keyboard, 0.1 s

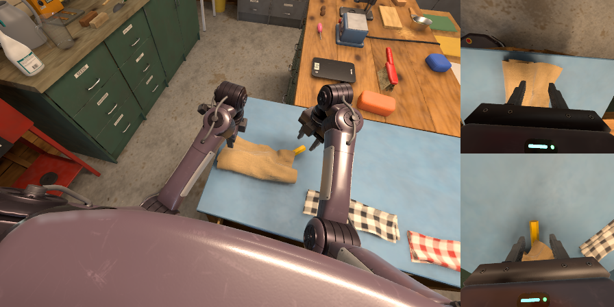R 275 555 384, 0 100 1, 53 1 -85, 50. L 8 544 391, 3 100 9, 27 -10 96, 47. Base. Camera 1517, 0 86 52, 100 0 0

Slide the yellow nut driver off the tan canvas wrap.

R> a2 f5 w2 L> d3 f6 w5 k1 x8
